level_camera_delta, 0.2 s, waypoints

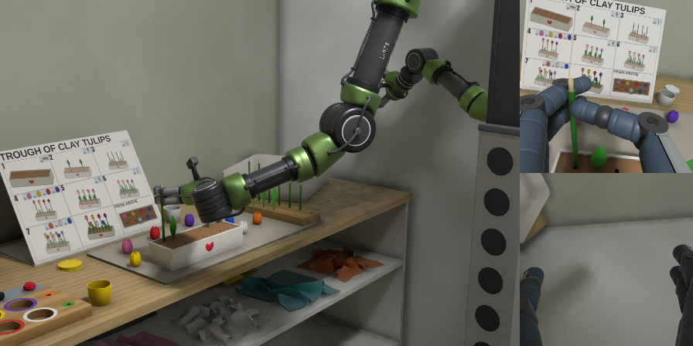R 352 248 2222, -60 12 79, -8 -99 9, 126, tips 0 -75 146, 12 74 147, -12 74 147. L -225 432 1610, -75 15 65, 65 -5 76, 0, tips 0 -21 123, 12 -23 148, -12 -26 148. Base. Camera 611, 0 23 97, 100 0 0

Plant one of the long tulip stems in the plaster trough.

R500500500500500500500t500500500i500500500m500500500 L500506500t500499500i500504499m500503499 B500500500
